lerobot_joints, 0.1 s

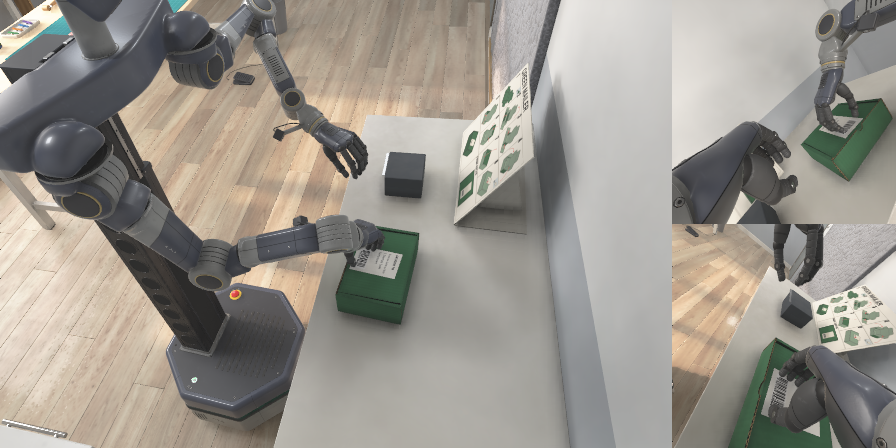R joints -16 33 6 75 31 -91 -62, 509 -1 96, 0 2 -100, 21 98 2, 45, tips 15 19 124, 21 77 126, 3 79 127, -12 76 121, -27 78 109. L joints 82 85 -128 121 140 20 -67, 447 193 177, 44 -23 -87, -77 40 -50, 26, tips 15 -26 124, 21 -67 126, 4 -67 125, -12 -67 122, -27 -70 109. Torso joints 631. Base. Camera 708 -662 973, -24 63 -74, 96 26 -8
{"right_j1.pos": -16.4, "right_j2.pos": 33.2, "right_j3.pos": 6.4, "right_j4.pos": 75.3, "right_j5.pos": 31.1, "right_j6.pos": -91.4, "right_j7.pos": -61.8, "right_grip.pos": 46, "right_thumb_x.pos": 14.9, "right_thumb_y.pos": 18.7, "right_thumb_z.pos": 124.3, "right_index_x.pos": 21.1, "right_index_y.pos": 77.0, "right_index_z.pos": 125.7, "right_middle_x.pos": 3.2, "right_middle_y.pos": 79.5, "right_middle_z.pos": 126.7, "right_ring_x.pos": -12.5, "right_ring_y.pos": 76.2, "right_ring_z.pos": 121.4, "right_little_x.pos": -27.5, "right_little_y.pos": 78.1, "right_little_z.pos": 109.1, "left_j1.pos": 81.7, "left_j2.pos": 85.3, "left_j3.pos": -128.4, "left_j4.pos": 121.4, "left_j5.pos": 140.0, "left_j6.pos": 19.8, "left_j7.pos": -67.4, "left_grip.pos": 27, "left_thumb_x.pos": 15.4, "left_thumb_y.pos": -26.0, "left_thumb_z.pos": 124.0, "left_index_x.pos": 21.3, "left_index_y.pos": -67.4, "left_index_z.pos": 125.6, "left_middle_x.pos": 3.8, "left_middle_y.pos": -67.2, "left_middle_z.pos": 125.1, "left_ring_x.pos": -12.5, "left_ring_y.pos": -67.5, "left_ring_z.pos": 121.6, "left_little_x.pos": -27.3, "left_little_y.pos": -70.1, "left_little_z.pos": 108.9, "t1.pos": 630.6, "forward.pos": 0.0, "left.pos": 0.0, "turn_left.pos": 0.0}

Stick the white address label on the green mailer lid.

{"right_j1.pos": -16.5, "right_j2.pos": 32.5, "right_j3.pos": 6.3, "right_j4.pos": 74.7, "right_j5.pos": 31.1, "right_j6.pos": -90.4, "right_j7.pos": -62.3, "right_grip.pos": 43, "right_thumb_x.pos": 14.8, "right_thumb_y.pos": 18.9, "right_thumb_z.pos": 124.3, "right_index_x.pos": 21.2, "right_index_y.pos": 76.1, "right_index_z.pos": 125.3, "right_middle_x.pos": 4.1, "right_middle_y.pos": 76.2, "right_middle_z.pos": 125.5, "right_ring_x.pos": -12.5, "right_ring_y.pos": 76.1, "right_ring_z.pos": 121.4, "right_little_x.pos": -27.5, "right_little_y.pos": 78.0, "right_little_z.pos": 109.1, "left_j1.pos": 81.7, "left_j2.pos": 85.2, "left_j3.pos": -128.4, "left_j4.pos": 121.3, "left_j5.pos": 139.9, "left_j6.pos": 19.8, "left_j7.pos": -67.4, "left_grip.pos": 28, "left_thumb_x.pos": 15.3, "left_thumb_y.pos": -26.0, "left_thumb_z.pos": 124.0, "left_index_x.pos": 21.3, "left_index_y.pos": -67.4, "left_index_z.pos": 125.6, "left_middle_x.pos": 3.8, "left_middle_y.pos": -67.2, "left_middle_z.pos": 125.1, "left_ring_x.pos": -12.5, "left_ring_y.pos": -66.9, "left_ring_z.pos": 121.3, "left_little_x.pos": -27.3, "left_little_y.pos": -70.2, "left_little_z.pos": 108.9, "t1.pos": 630.8, "forward.pos": 0.1, "left.pos": -0.1, "turn_left.pos": 0.0}
